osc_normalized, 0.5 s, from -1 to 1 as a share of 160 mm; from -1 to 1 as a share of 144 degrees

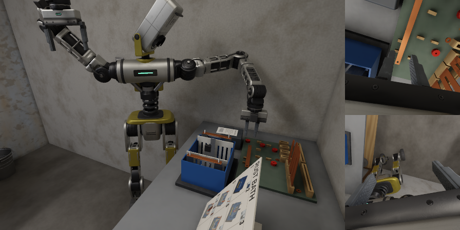R 313 -255 565, 0 0 -100, 0 -100 0, 110. L 286 502 150, 5 -3 -100, 39 92 -1, 29. Base. Camera 1070 90 601, -92 4 -39, 5 100 -2

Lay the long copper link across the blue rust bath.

[0.000, 0.000, 0.000, 0.000, 0.000, 0.000, -1.00, -0.010, 0.051, -0.476, 0.002, -0.003, -0.021, 0.47, 0.000, 0.000, 0.000]
